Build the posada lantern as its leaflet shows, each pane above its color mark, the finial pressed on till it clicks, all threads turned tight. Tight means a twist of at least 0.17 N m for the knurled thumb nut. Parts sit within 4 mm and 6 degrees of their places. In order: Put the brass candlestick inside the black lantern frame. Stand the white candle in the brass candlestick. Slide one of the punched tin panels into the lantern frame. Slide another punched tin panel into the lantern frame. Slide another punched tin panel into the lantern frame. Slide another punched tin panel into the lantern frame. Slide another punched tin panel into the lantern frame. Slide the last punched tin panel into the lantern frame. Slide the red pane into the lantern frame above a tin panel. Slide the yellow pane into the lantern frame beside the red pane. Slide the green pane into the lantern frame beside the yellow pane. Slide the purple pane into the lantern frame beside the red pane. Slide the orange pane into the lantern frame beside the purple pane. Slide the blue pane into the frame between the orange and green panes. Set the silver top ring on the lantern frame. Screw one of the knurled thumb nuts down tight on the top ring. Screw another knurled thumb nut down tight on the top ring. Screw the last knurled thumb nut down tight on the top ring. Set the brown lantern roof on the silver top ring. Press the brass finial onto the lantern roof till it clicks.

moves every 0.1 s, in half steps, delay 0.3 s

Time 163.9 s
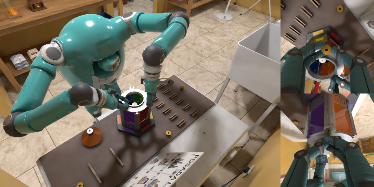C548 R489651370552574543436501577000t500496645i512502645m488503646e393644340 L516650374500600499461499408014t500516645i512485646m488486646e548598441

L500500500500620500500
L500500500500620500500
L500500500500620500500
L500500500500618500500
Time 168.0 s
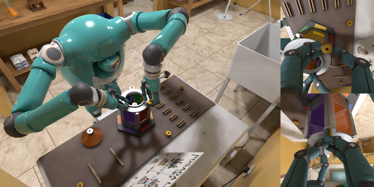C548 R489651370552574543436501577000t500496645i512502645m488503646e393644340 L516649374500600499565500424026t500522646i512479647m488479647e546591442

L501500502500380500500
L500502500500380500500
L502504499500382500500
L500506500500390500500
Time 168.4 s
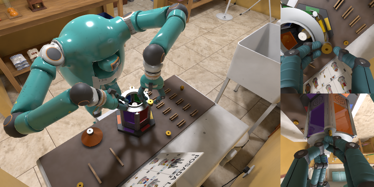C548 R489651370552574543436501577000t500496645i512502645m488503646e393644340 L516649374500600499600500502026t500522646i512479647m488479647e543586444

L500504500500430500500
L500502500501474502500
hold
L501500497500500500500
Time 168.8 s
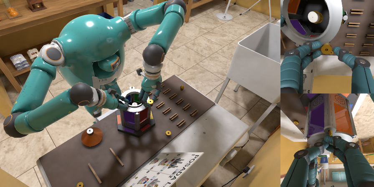C548 R489651370552574543436501577000t500496645i512502645m488503646e393644340 L516650374500600499567500575026t500522646i512479647m488479647e541582444

L501500497t500495500i500504500m500504500
L502500499500502500500i500505500m500505500
L502502499500504500500t500495500i500505500m500505500
L500502500500506500500t500499500i500505500m500505500
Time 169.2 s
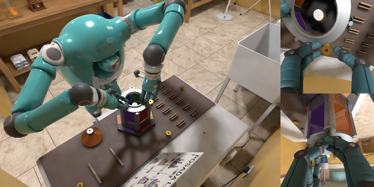C548 R489651370552574543436501577000t500496645i512502645m488503646e393644340 L516650374500600499563501578026t500522646i512479647m488479647e541583444

L499502498500512500500i500502500m500505500
L501502497500522500500t500494498i500503499m500503499
L502502499500536500500t500489496i500506498m500506498
L502500499500570500500t500484494i500509496m500508496
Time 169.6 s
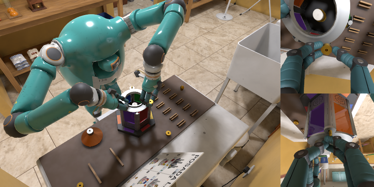C548 R489651370552574543436501577000t500496645i512502645m488503646e393644340 L516650374500600499566501575018t500519646i512483647m488483647e541583444

L499500498500602500500t500488495m500506497
L499500498500616500500t500492497i500506498m500505498
L499500498500618500500t500491497i500506498
L498500496500618500500t500490496i500507498m500506498e507516497
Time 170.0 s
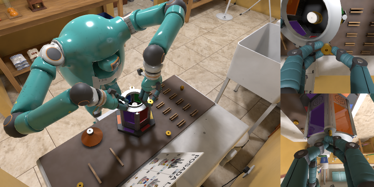C548 R489651370552574543436501577000t500496645i512502645m488503646e393644340 L517650374500600499590500544015t500516645i512484646m488485646e544586444

L497500497500620500500t500488495i500508497m500507497
L497500499500620500500i500509497m500508497
L497500499500618500500t500487495m500508497
L497500499500618500500
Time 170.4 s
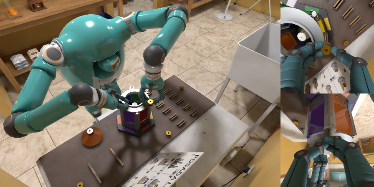C548 R489651370552574543436501577000t500496645i512502645m488503646e393644340 L517650374500600499591500459015t500517645i512484646m488485646e546590443

L497500499502620499500
L497500499500618500500
L498500501500618500500
L498500501500620500500e504510498
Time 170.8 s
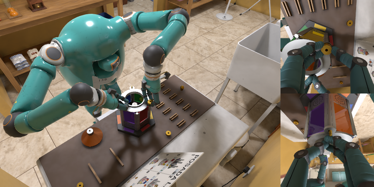C548 R489651370552574543436501577000t500496645i512502645m488503646e393644340 L516650374500600499526499403014t500517645i512485646m488485646e547595442

L498500501500618500500
L498498501500618500500
L500500500500620500500
L500500500500620500500
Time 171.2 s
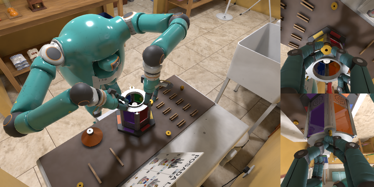C548 R489651370552574543436501577000t500496645i512502645m488503646e393644340 L516650374500600499442499419014t500516645i512485646m488485646e548598441

L500498500500618500500
L500500500500618500500
L502500499500620500500e502508499
L502500499500620500500
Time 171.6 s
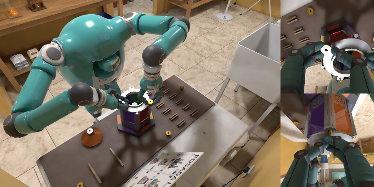C548 R489651370552574543436501577000t500496645i512502645m488503646e393644340 L516650374500600499400500493014t500516645i512485646m488485646e549602440

L502500499500618500500
L502500499500618500500
L502500499500620500500
L501500497500620500500
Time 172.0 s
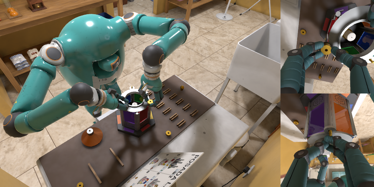C548 R489651370552574543436501577000t500496645i512502645m488503646e393644340 L516650374500600499432500573014t500516645i512485646m488485646e550605440

L501500497500610500500
L501498497500570500500
L499498498500526500500
hold
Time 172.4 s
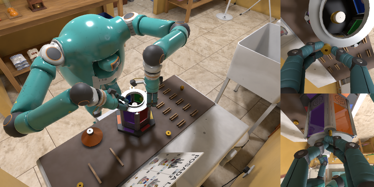C548 R489651370552574543436501577000t500496645i512502645m488503646e393644340 L516650375500600499512501599014t500516645i512485646m488485646e550608439

hold
L499500498500498500500t500494498i500505499m500504499
L499498498500494500500t500501500i500501500m500501500
L499498498500482500500t500502500i500498500m500498500
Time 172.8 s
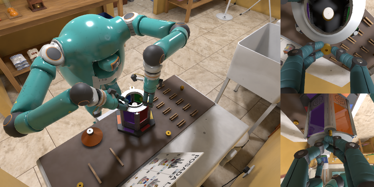C548 R488651370552574543436501577000t500496645i512502645m488503646e393644340 L516650375500600499533501594014t500516645i512485646m488485646e550608439

L499498498500464500500t500502500i500497500m500497500
L499496498500430500500t500503500i500496500m500496500e497482503
L500496500500402500500i500496500
L500494500500388500500
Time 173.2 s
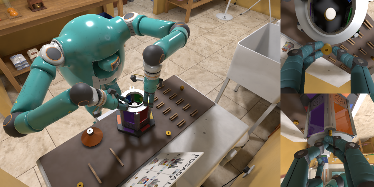C548 R488651370552574543436501577000t500496645i512502645m488503646e393644340 L516650374500600499519501598019t500519646i512483647m488483646e550607439

L500498500501384502500
L501498497500384500500t500501500m500499500
L501502497500384500500m500499500
L499502498500386500500
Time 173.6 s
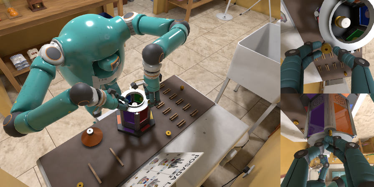C548 R488651370552574543436501577000t500496645i512502645m488503646e393644340 L516649374500600499444501583024t500521646i512479647m488480647e549604440

L501502497500386500500m500499500
L501500497500384500500e498484505
L501500497500384500500
L501500497500384500500
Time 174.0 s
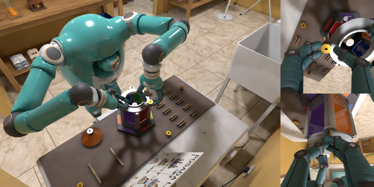C548 R488651370552574543436501577000t500496645i512502645m488503646e393644340 L516649374500600499401500512026t500522646i512479647m488479647e549602440

L501502497500386500500
L502502499500386500500e495480504
L502502499500384500500
L502500499500384500500
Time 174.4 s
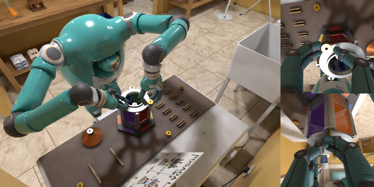C548 R489651370552574543436501577000t500496645i512502645m488503646e393644340 L516649374500600499426500433026t500522646i512479647m488479647e548599441

L502500499500384500500
L502500499500386500500
L502500499500386500500
L502502499500384500500
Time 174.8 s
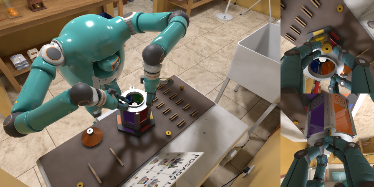C548 R489651370552574543436501577000t500496645i512502645m488503646e393644340 L516649374500600499503499400026t500522646i512479647m488479647e547595442

L502502499500384500500e494478505
L502502499500384500500
L502500499500386500500
L501504502500386500500
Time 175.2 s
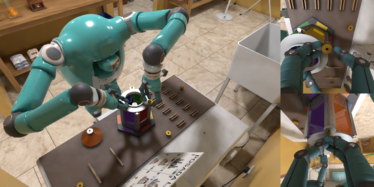C548 R489651370552574543436501577000t500496645i512502645m488503646e393644340 L516649374500600499578500437026t500522646i512479647m488479647e546591442

L501502502500384500500
L500506500500384500500e486476504
L500510500500394500500i500499500
L500508500500434500500
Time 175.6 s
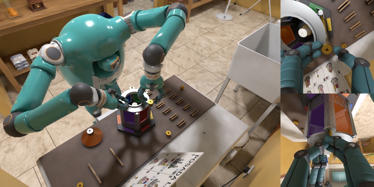C548 R489651370552574543436501577000t500496645i512502645m488503646e393644340 L516649374500600499598500517026t500522646i512480647m488479647e544587443

L502502499500474500500
hold
hold
L499500498500504500500t500495500i500504500m500504500
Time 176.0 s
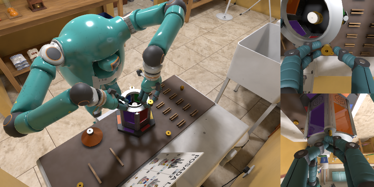C548 R489651370552574543436501577000t500496645i512502645m488503646e393644340 L516651374500600499577501564026t500522646i512479646m488479647e542584444

L499500498500506500500t500494500i500505500m500505500
L502502499500508500500t500494500m500505500
L502502499500510500500t500499499i500505500m500505500
L501500497500520500500t500500499i500505500m500501500
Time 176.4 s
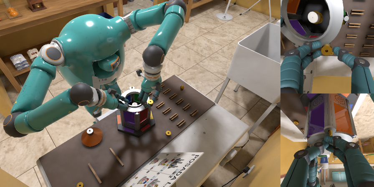C548 R489651370552574543436501577000t500496645i512502645m488503646e393644340 L516651374500600499578500562021t500519646i512481647m488481647e542584444

L501502497500536500500t500494498i500503499m500503499
L501502497501568502500t500486495i500507497m500508497
L502500499501600502500t500480492i500511495m500512495
L499500498500612500500t500485494i500508496m500510496
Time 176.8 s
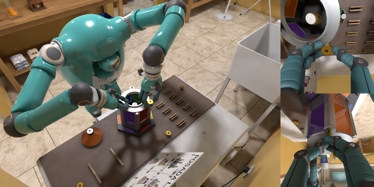C548 R489651370552574543436501577000t500496645i512502645m488503646e393644340 L516651374500600499587500549018t500519646i512484647m488484647e543585444

L497500497500616500500t500485494i500510496m500511496
L497500497500616500500t500483493i500511496m500513495
L497500497500616500500t500481491i500512495m500514494e505514496
L497500499500616500500
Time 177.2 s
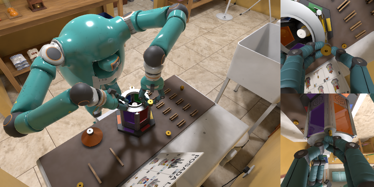C548 R489651370552574543436501577000t500496645i512502645m488503646e393644340 L517651374500600499596500473014t500516645i512485646m488485646e545590443

L497498499500616500500
L497498499500616500500t500481492m500513495
L496498500500616500500
L496498502500616500500
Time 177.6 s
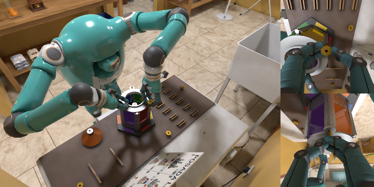C548 R489651370552574543436501577000t500496645i512502645m488503646e393644340 L517651374500600499542499409013t500516645i512486646m488485646e547594442

L498498501500616500500e503512497
L498500501500616500500
L498498501500616500500
L499500503500616500500
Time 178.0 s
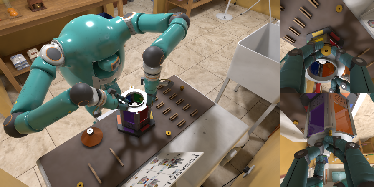C548 R489651370552574543436501577000t500496645i512502645m488503646e393644340 L516651374500600499459499409013t500516645i512486646m488485646e548598441

L499498503500616500500
L501498502502616499500
L500500500500614500500e500508496
L502500499500604500500
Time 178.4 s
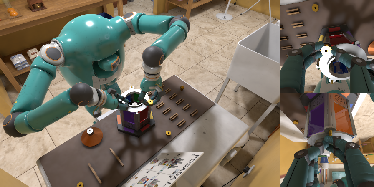C548 R489651370552574543436501577000t500496645i512502645m488503646e393644340 L516651374500600499404499472013t500515645i512485646m488485646e549601441

L502498499500586500500
L501498497500550500500
Li500515494
L501500497500504500500
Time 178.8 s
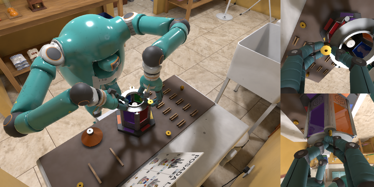C548 R489651370552574543436501577000t500496645i512502645m488503646e393644340 L516651375500600499411500545013t500515645i512484646m488486646e549603440

hold
hold
L501498497t500486494i500511496m500509496
R499508498t500497500i500504501m500503500 Lt500495498i500504499m500503499
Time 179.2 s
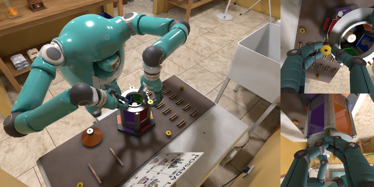C548 R489651370552574543436501577000t500496645i512502645m488503646e393644340 L516651375500600500414500551013t500515645i512484646m488486646e549604440

R490498493t500486501i500515502m500514501 L501496497t500501500i500499500m500499500
R480482485t500479501i500518501m500521501 L501494497t500502500i500498500m500498500
R465456472i500520501m500520501 L499476498t500503500i500497500m500496500
R456442461i500518500 L502460505t500503500i500496500m500496500
R459460457i500509501 L520460535i500498500m500497500
R468492453497498503500i500503500 L541472567t500503500i500499500m500497500
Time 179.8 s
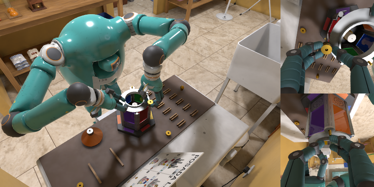C548 R485647367552574543436500577023t500478646i512517646m488519647e390641340 L516649374500600499414500552019t500519646i512482646m488483646e549603440

R466518439493498510500 L554488585i500499500
R458530422488500517500e476482504 L557500593m500498500e560498589
R451542412483502521500e479478503 L558508594e555500596
R451550412480502524500e487484501 L558510594
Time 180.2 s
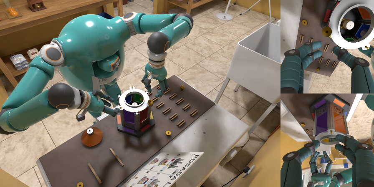C548 R476644356549577541436500576034t500474646i512526647m488525647e385638341 L523642386500600499414501552025t500522646i512480646m488480646e557600451

R455558415479500527500e496490500 L558512594
R456558417477500528500 L558510594
R456564417476500529500 L554510590
R457566419474500529500 L548508581
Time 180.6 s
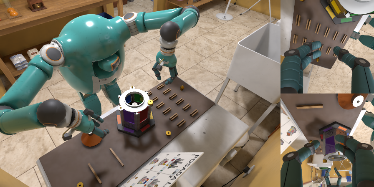C548 R466654336535589530436499577034t500474646i512525646m488525647e382635341 L535644407500600499414501552026t500522646i512479646m488479646e567601473

R457568421476502529500 L537506562
R458568422477502528500 L526504543
R459566424478500525500 L514502520
R463560429481500522500
